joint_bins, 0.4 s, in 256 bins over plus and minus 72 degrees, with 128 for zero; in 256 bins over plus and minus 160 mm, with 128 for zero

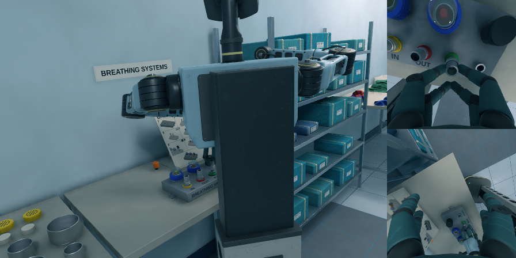R joints 102 61 -89 112 -80 99 45, 434 -243 295, 0 0 -100, -99 -13 0, 112, tips 19 -66 131, 19 66 131, -19 66 131, -19 -66 131. L joints 76 26 -100 124 -110 84 59, 298 29 99, 0 0 -100, 75 -66 0, 16, tips 19 17 130, 19 -16 131, -19 -7 130, -19 5 130. Torso joints 784. Base. Camera -741 212 525, 96 -10 -25, -12 -99 -9

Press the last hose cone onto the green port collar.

128 128 128 128 128 128 128 255 128 128 128 128 128 128 128 128 128 128 128 128 126 127 125 126 124 126 128 4 128 128 128 128 128 128 128 128 128 128 128 128 128 128 128 128
